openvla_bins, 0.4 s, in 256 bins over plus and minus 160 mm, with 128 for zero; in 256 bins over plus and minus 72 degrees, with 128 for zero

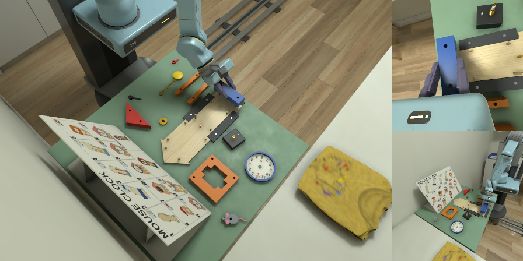R 96 -120 952, 56 76 33, -67 65 -34, 32. Base. Camera 1610, 1 -46 -89

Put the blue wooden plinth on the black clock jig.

127 134 140 128 127 128 4 128 128 128
